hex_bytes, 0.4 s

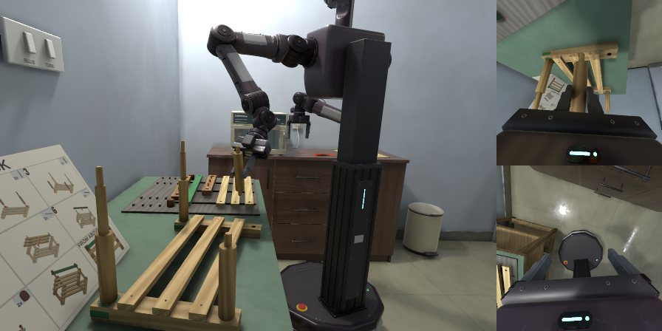R 285 158 1593, 0 100 0, 93 0 37, 110. L -20 198 837, -37 71 -60, 88 6 -48, 27. Base. Camera 367, 1 21 98, 100 -3 0

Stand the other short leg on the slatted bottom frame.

7FC8027FE8008008000007BCB67A1C84258F8F2FE9800800800
